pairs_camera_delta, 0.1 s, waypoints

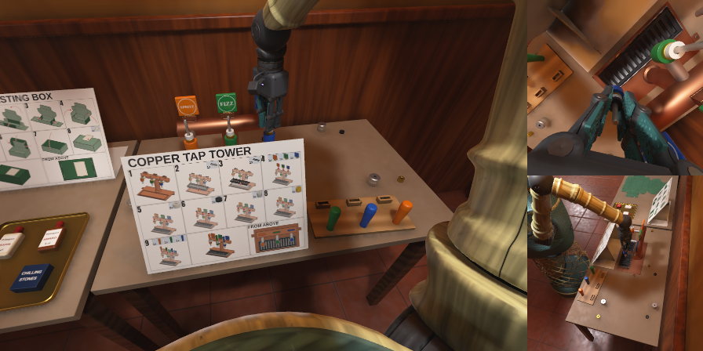R 16 -154 683, 0 72 69, -64 -53 55, 18. Base. Camera 1321, 0 -72 -69

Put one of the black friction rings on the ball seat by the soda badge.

position x=+0 y=+0 z=+0 grip=+19 | base forward=+0 left=+0 turn_left=+0.0
